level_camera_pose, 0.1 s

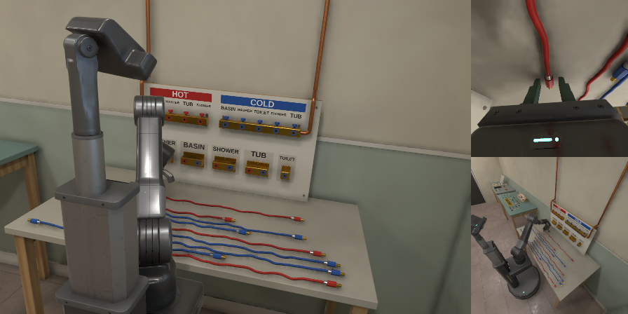R -379 710 1457, -49 86 11, -22 -1 -98, 36. Base. Camera 1531, 2 34 94, 100 -6 0
R405678614451586511478499402036 B500500500

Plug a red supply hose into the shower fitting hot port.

R405677614451586511478500402003
